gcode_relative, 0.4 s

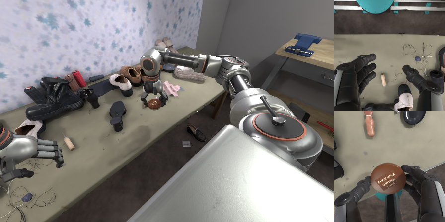R 532 -333 123, -2 1 -100, -44 -90 0, 71, tips 0 -47 145, 23 34 147, 0 41 146, -23 35 147. L 479 150 183, 0 0 -100, 7 100 0, 58, tips 0 39 145, 23 -37 146, 0 -37 146, -23 -37 146. Base. Camera 110 -53 598, 51 -45 -73, -66 -76 0

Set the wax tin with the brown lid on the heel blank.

T1 G91 G1 X41.2 Y100.4 Z5.4 A1.2 B2.3 C0.1 S55.7
T2 G91 G1 X0.0 Y0.0 Z0.0 A0.0 B0.0 C0.0 S58.4
